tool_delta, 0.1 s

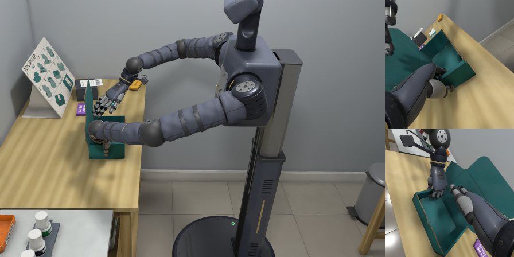R -270 918 1512, 1 100 1, -75 1 -66, 30, tips 56 104 74, 26 143 97, 5 153 102, -18 145 97, -40 123 85. L -301 1046 1375, 1 100 0, 11 0 -99, 4, tips 15 -47 123, 22 -66 124, 4 -67 124, -12 -67 121, -27 -66 109. Base. Camera 1880, 4 54 84, 100 -7 0

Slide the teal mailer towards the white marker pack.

R495500498499501504499t500500500i501499501m500499501r500499501 L494488501500499500496t503475487i499514496m500506498r500503499l500501500 B500500500
